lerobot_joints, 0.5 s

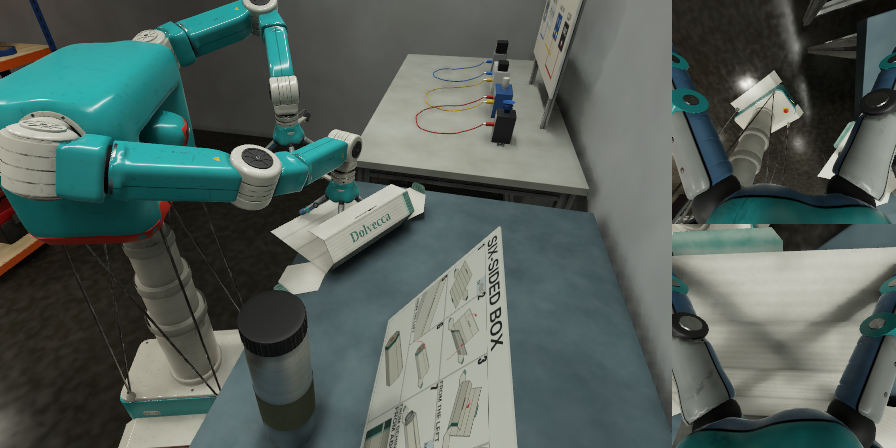R joints 76 -1 -67 41 69 -85 61, 501 30 791, -5 -4 -100, 99 -12 -4, 126, tips 0 -104 100, 105 0 99, 0 105 99, -104 0 100. L joints 96 56 -104 122 -91 66 93, 371 203 879, -1 7 -100, 98 17 1, 126, tips 0 105 99, 104 0 100, 0 -104 100, -104 0 100. Torso joints 427. Base. Camera 451 -826 1430, 3 80 -60, 100 -6 -2
{"right_j1.pos": 75.6, "right_j2.pos": -1.3, "right_j3.pos": -66.6, "right_j4.pos": 40.8, "right_j5.pos": 69.1, "right_j6.pos": -85.2, "right_j7.pos": 61.3, "right_grip.pos": 100, "right_thumb_x.pos": 0.0, "right_thumb_y.pos": -104.5, "right_thumb_z.pos": 99.6, "right_index_x.pos": 105.2, "right_index_y.pos": 0.0, "right_index_z.pos": 98.6, "right_middle_x.pos": 0.0, "right_middle_y.pos": 105.1, "right_middle_z.pos": 98.7, "right_ring_x.pos": -104.0, "right_ring_y.pos": 0.0, "right_ring_z.pos": 100.3, "left_j1.pos": 96.2, "left_j2.pos": 55.8, "left_j3.pos": -104.0, "left_j4.pos": 121.5, "left_j5.pos": -90.8, "left_j6.pos": 65.8, "left_j7.pos": 92.6, "left_grip.pos": 100, "left_thumb_x.pos": 0.0, "left_thumb_y.pos": 104.9, "left_thumb_z.pos": 99.0, "left_index_x.pos": 104.0, "left_index_y.pos": 0.0, "left_index_z.pos": 100.2, "left_middle_x.pos": 0.0, "left_middle_y.pos": -104.1, "left_middle_z.pos": 100.2, "left_ring_x.pos": -104.0, "left_ring_y.pos": 0.0, "left_ring_z.pos": 100.3, "t1.pos": 427.2, "forward.pos": 0.0, "left.pos": 0.0, "turn_left.pos": 0.0}

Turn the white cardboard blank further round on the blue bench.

{"right_j1.pos": 78.1, "right_j2.pos": -5.3, "right_j3.pos": -66.1, "right_j4.pos": 31.5, "right_j5.pos": 70.6, "right_j6.pos": -87.6, "right_j7.pos": 57.3, "right_grip.pos": 100, "right_thumb_x.pos": 0.0, "right_thumb_y.pos": -106.0, "right_thumb_z.pos": 98.1, "right_index_x.pos": 107.7, "right_index_y.pos": 0.0, "right_index_z.pos": 95.3, "right_middle_x.pos": 0.0, "right_middle_y.pos": 106.5, "right_middle_z.pos": 96.6, "right_ring_x.pos": -105.6, "right_ring_y.pos": 0.0, "right_ring_z.pos": 98.4, "left_j1.pos": 90.5, "left_j2.pos": 50.6, "left_j3.pos": -108.2, "left_j4.pos": 118.8, "left_j5.pos": -108.6, "left_j6.pos": 63.5, "left_j7.pos": 102.0, "left_grip.pos": 100, "left_thumb_x.pos": 0.0, "left_thumb_y.pos": 105.0, "left_thumb_z.pos": 99.3, "left_index_x.pos": 104.9, "left_index_y.pos": 0.0, "left_index_z.pos": 98.9, "left_middle_x.pos": 0.0, "left_middle_y.pos": -104.9, "left_middle_z.pos": 98.9, "left_ring_x.pos": -106.0, "left_ring_y.pos": 0.0, "left_ring_z.pos": 98.2, "t1.pos": 427.0, "forward.pos": 0.0, "left.pos": 0.0, "turn_left.pos": 0.0}
